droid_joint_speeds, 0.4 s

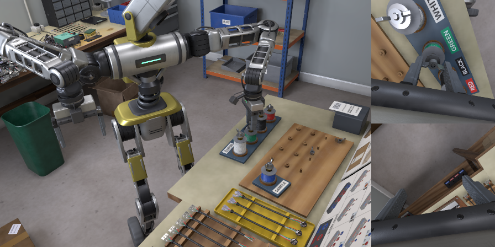R joints -13 127 21 118 -56 78 -145, 352 -305 291, 0 0 -100, 0 100 0, 110. L joints 101 85 -118 132 -100 77 -55, 299 323 97, 1 -1 -100, -98 21 -1, 40. Torso joints 420. Base. Camera 1229 -304 868, -77 29 -56, 39 92 -7

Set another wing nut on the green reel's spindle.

[0.00, 0.00, 0.00, 0.00, 0.00, 0.00, 0.00, 0.00, -0.12, -0.01, 0.12, -0.01, 0.02, 0.02, -2.04, 0.72, 0.000, 0.000, 0.000, 0.000]
